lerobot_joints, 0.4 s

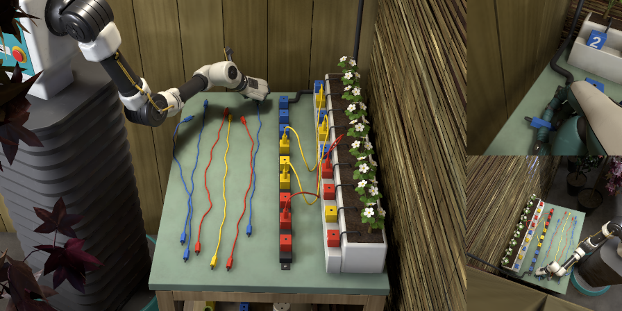R joints 11 10 73 -13 -46 73, 542 -356 15, 36 24 -90, 55 -84 0, 0, tips 18 35 106, 19 57 108, 6 43 65, -10 40 58, -21 40 53. Torso joints 439. Base. Camera -976 -1198 1242, 65 40 -65, 50 -86 -4
{"j1.pos": 11.5, "j2.pos": 10.5, "j3.pos": 73.2, "j4.pos": -13.1, "j5.pos": -45.5, "j6.pos": 72.9, "grip.pos": 0, "thumb_x.pos": 17.9, "thumb_y.pos": 34.7, "thumb_z.pos": 105.9, "index_x.pos": 18.9, "index_y.pos": 56.8, "index_z.pos": 107.7, "middle_x.pos": 6.1, "middle_y.pos": 43.2, "middle_z.pos": 65.3, "ring_x.pos": -9.5, "ring_y.pos": 40.3, "ring_z.pos": 58.2, "little_x.pos": -21.2, "little_y.pos": 39.6, "little_z.pos": 52.9, "t1.pos": 438.6, "forward.pos": 0.0, "left.pos": 0.0, "turn_left.pos": 0.0}

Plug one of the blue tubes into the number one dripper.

{"j1.pos": 8.5, "j2.pos": 12.9, "j3.pos": 81.9, "j4.pos": -9.5, "j5.pos": -51.2, "j6.pos": 71.3, "grip.pos": 0, "thumb_x.pos": 19.0, "thumb_y.pos": 43.7, "thumb_z.pos": 100.9, "index_x.pos": 20.6, "index_y.pos": 46.8, "index_z.pos": 101.6, "middle_x.pos": 6.1, "middle_y.pos": 44.2, "middle_z.pos": 62.9, "ring_x.pos": -10.5, "ring_y.pos": 41.7, "ring_z.pos": 56.2, "little_x.pos": -21.1, "little_y.pos": 40.6, "little_z.pos": 51.6, "t1.pos": 438.6, "forward.pos": 0.0, "left.pos": 0.0, "turn_left.pos": 0.0}
